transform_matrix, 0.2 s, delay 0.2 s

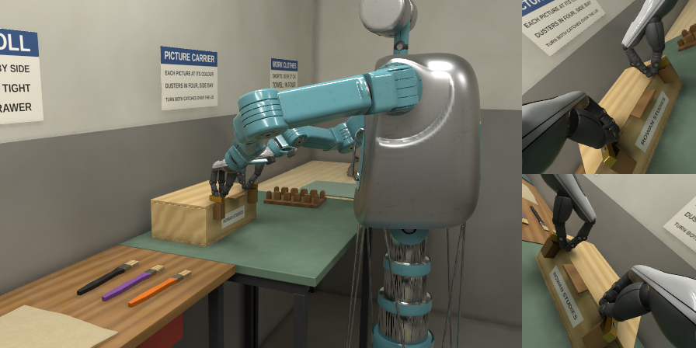R 509 -98 137, 25 8 -97, 92 28 26, 0, tips 15 42 124, 21 52 126, 4 50 124. L 531 63 137, 22 -14 -97, -81 53 -26, 0, tips 14 -41 124, 22 -50 125, 4 -48 125. Base. Camera -2 1401 465, 29 -94 -18, -96 -29 1
right matrix: -0.295 0.922 0.249 0.509 0.955 0.285 0.079 -0.098 0.002 0.262 -0.965 0.137; gripper: 0.000; thumb: 0.015 0.042 0.124; index: 0.021 0.052 0.126; middle: 0.004 0.050 0.124
left matrix: -0.543 -0.811 0.217 0.531 -0.840 0.525 -0.139 0.063 -0.001 -0.257 -0.966 0.137; gripper: 0.000; thumb: 0.014 -0.041 0.124; index: 0.022 -0.050 0.125; middle: 0.004 -0.048 0.125
base: 0.000 0.000 0.000

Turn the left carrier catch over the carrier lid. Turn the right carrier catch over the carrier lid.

right matrix: -0.294 0.922 0.251 0.516 0.956 0.284 0.078 -0.111 0.000 0.263 -0.965 0.137; thumb: 0.016 0.046 0.123; index: 0.021 0.048 0.124; middle: 0.004 0.051 0.124
left matrix: -0.540 -0.812 0.219 0.541 -0.841 0.523 -0.137 0.074 -0.003 -0.258 -0.966 0.137; thumb: 0.015 -0.043 0.123; index: 0.021 -0.047 0.124; middle: 0.004 -0.049 0.125
